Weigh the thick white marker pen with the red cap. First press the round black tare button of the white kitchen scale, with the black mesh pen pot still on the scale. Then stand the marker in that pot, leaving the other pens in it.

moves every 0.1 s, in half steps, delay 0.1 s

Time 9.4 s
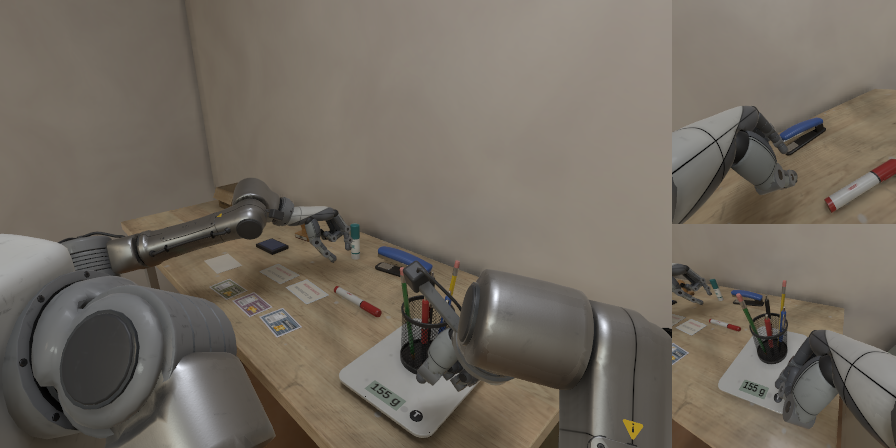C521 R525593347453584527569516571000t522548587i519551634m507547580r489543571e515605254 L497596451544589488423530444016t515472635i517427635m507453581r489457572e373582418

L472500483463494517500
L476496484470496515500
L479494487477498512500
L485492489485500508500
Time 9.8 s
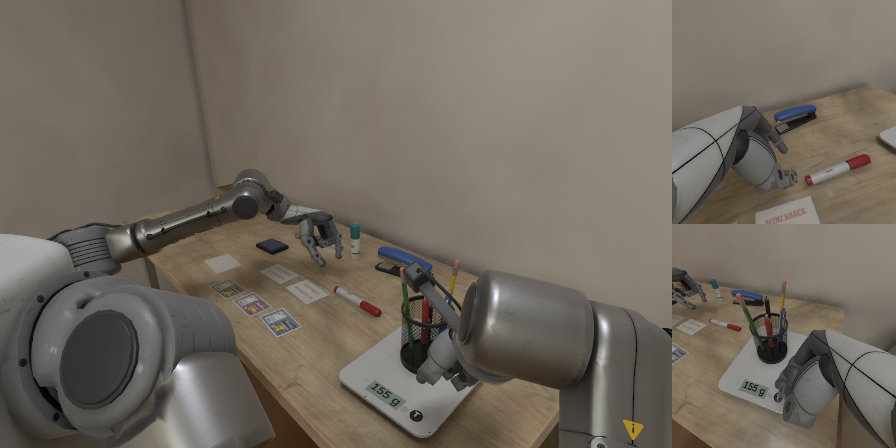C521 R525593347453584527569516571000t522548587i519551634m507547580r489543571e515605254 L492597447535588467423506436016t515472635i517427635m507453581r489457572e374578419

L490494492492500504500
L495496496497500501500
hold
hold
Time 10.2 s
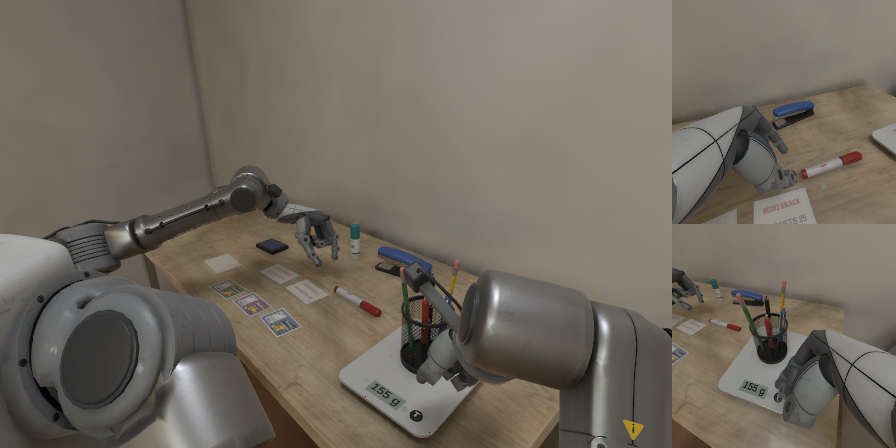C521 R525593347453584527569516571000t522548587i519551634m507547580r489543571e515605254 L490596445532587462424500436016t515472635i517427635m507453581r489457572e373577420

R494522500 L505514491
R491548501 L512532483498500499500
R489556501499500502500 L516548476
R492554499 L519556473
